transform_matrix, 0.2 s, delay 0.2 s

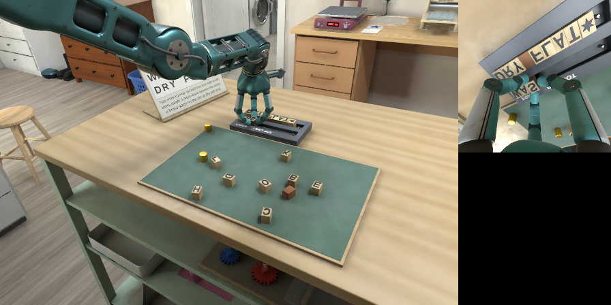R 668 -70 39, 0 0 -100, -88 -48 0, 21, tips 0 -21 152, 13 7 150, -19 11 152. Base. Camera -90 -481 494, 69 46 -55, 52 -85 -6
matrix: 0.479 -0.878 -0.001 0.668 -0.878 -0.479 0.003 -0.070 -0.003 -0.001 -1.000 0.039; gripper: 0.021; thumb: 0.000 -0.021 0.152; index: 0.013 0.007 0.150; middle: -0.019 0.011 0.152
base: 0.000 0.000 0.000

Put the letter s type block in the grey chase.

gripper: 0.024; thumb: 0.000 -0.022 0.152; index: 0.014 0.008 0.150; middle: -0.020 0.011 0.153
